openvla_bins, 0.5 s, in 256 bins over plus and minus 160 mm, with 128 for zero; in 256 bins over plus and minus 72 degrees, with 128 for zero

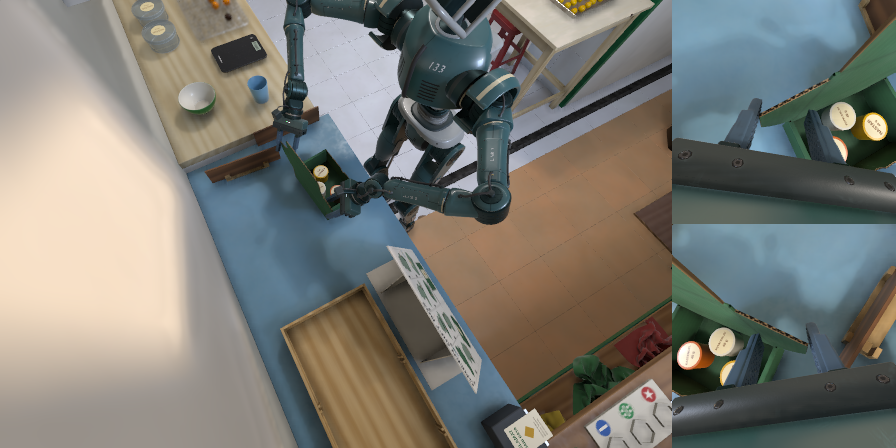R -181 -266 1154, -24 85 47, -93 -35 15, 50. L -19 -55 1067, -67 27 69, 1 -93 37, 50. Base. Camera 1129, 0 -37 -93

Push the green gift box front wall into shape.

140 127 127 128 139 160 116 134 117 132 128 115 96 117 128 128 128
